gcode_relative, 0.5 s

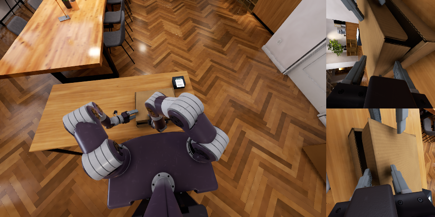R 372 46 129, 60 34 -73, 77 1 64, 48. L 436 166 114, 43 -78 -46, -22 40 -89, 67. Base. Camera 2 -8 1005, 45 -7 -89, -14 -99 0

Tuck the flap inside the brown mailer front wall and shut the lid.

T1 G91 G1 X-2.2 Y0.2 Z-11.8 A0.0 B-2.1 C-0.1 S47.4
T2 G91 G1 X0.0 Y0.0 Z0.0 A0.0 B0.0 C0.0 S68.4
